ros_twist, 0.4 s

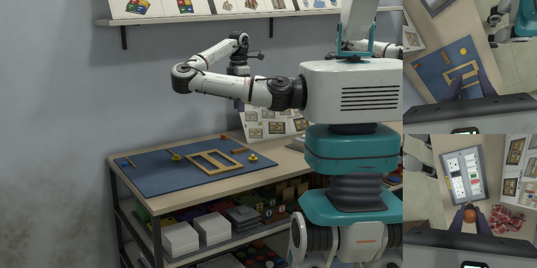R 591 -171 210, 0 0 -100, 97 22 0, 29. L 330 330 257, 0 0 -100, -99 -17 0, 46. Base. Camera -1156 515 634, 95 -2 -31, -3 -100 -4

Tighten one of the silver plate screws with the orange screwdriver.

right_twist: {linear: {x: 0.000, y: -0.001, z: 0.000}, angular: {x: 0.00, y: 0.00, z: 2.14}}
right_gripper: {position: 0.020}
left_twist: {linear: {x: 0.000, y: 0.000, z: 0.000}, angular: {x: 0.00, y: 0.00, z: 0.00}}
left_gripper: {position: 0.046}
cmd_vel: {linear: {x: 0.000, y: 0.000}, angular: {z: 0.000}}
